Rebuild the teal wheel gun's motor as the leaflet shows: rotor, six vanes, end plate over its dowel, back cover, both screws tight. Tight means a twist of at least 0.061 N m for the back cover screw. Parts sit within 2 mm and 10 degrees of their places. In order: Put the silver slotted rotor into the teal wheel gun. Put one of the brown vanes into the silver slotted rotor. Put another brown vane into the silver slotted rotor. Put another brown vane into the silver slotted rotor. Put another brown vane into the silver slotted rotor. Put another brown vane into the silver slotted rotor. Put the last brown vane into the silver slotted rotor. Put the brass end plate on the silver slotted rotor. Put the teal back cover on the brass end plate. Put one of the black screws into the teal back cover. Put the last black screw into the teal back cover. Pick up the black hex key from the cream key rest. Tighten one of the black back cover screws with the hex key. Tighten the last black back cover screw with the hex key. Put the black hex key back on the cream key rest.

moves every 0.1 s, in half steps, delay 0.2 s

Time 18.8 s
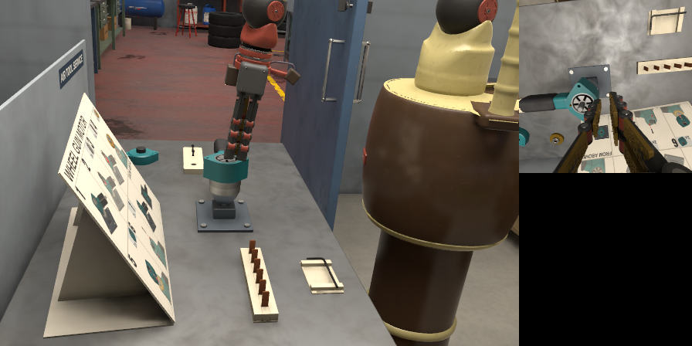C523 R492586483485599499509500400015e556430511

R529540433495496525500
R529544435495496525500
R530548439493498525500
R524552444495498523500
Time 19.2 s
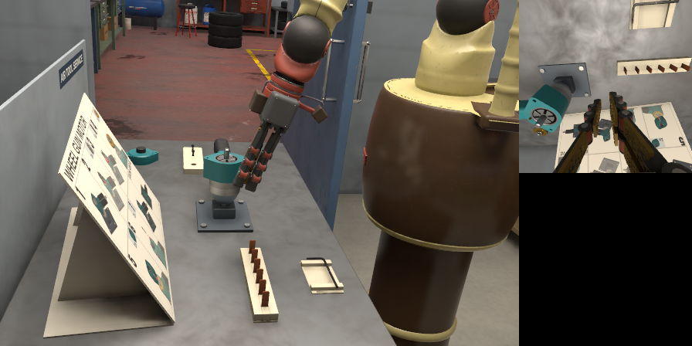C523 R499596464465594496512501401015e570442503

R520556453497496519500
R510550470498498512500
R505538489
R502518500
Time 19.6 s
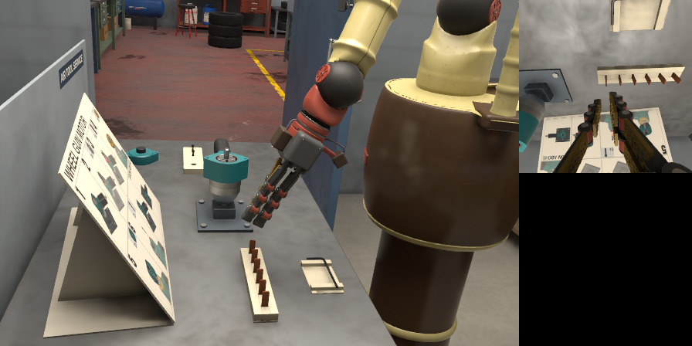C523 R503607454454588494514501401016e579458503

hold
hold
R503496504
R503500504498498500500
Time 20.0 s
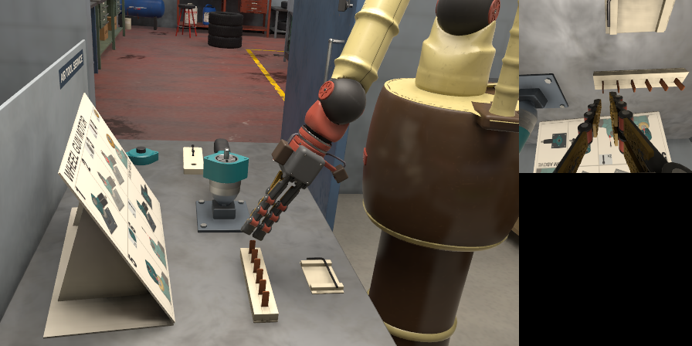C523 R503611454453588494514500401015e580464502

R501514504e487512494
R499526508500496500500e480516485
R501530506e477520483
R500522502500498500485e486516486
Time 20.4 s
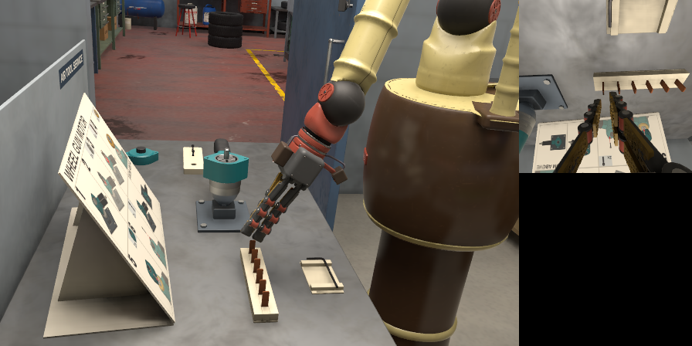C523 R503614455453588493515500401015e578466502

Re493510491
R503498504
hold
hold
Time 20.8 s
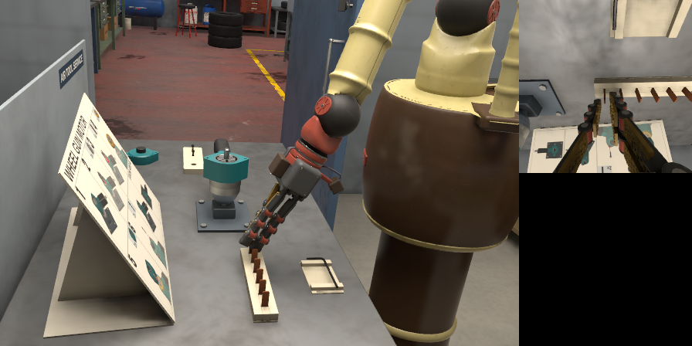C523 R503618454453588492516500401015e577468500

hold
hold
hold
hold
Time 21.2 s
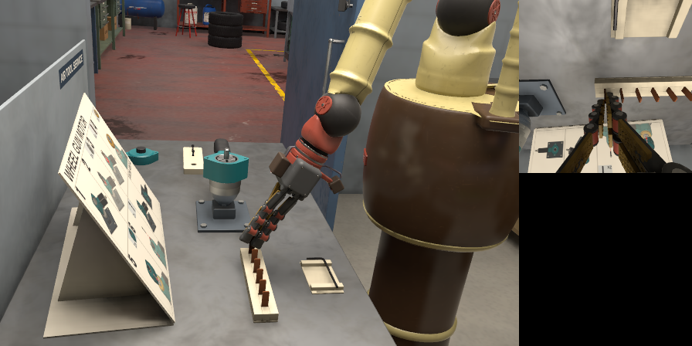C523 R503618455453588492516500401002e577468501

hold
R502494502
R502478502
R503456504498502500500
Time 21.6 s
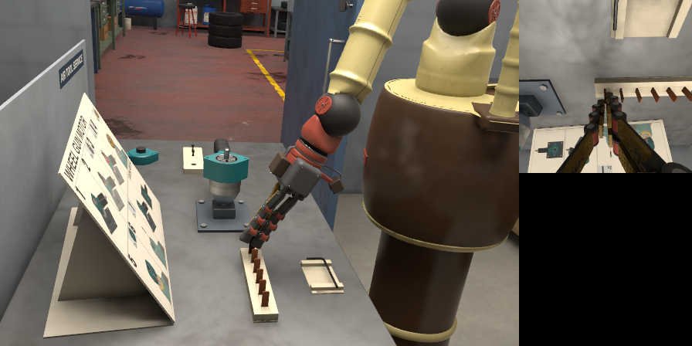C523 R503617455453588492516500401002e577468501

R500438512498512500500
R495430525500526500500
R487434536502544500500
R482442545502558500500
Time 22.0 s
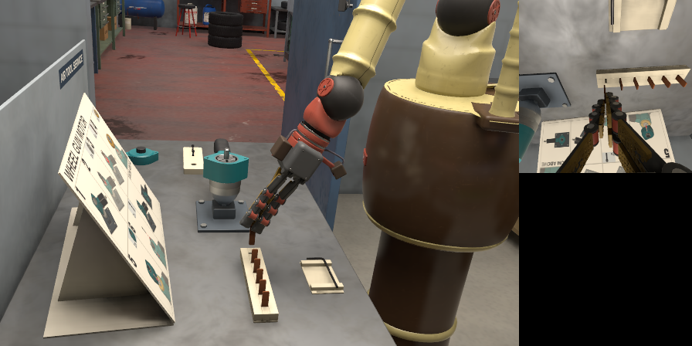C523 R502608456452588494510499401002e579462502

R481448549502566500500
R481446551502568500500
R483446553502568498500
R483448555500568500500
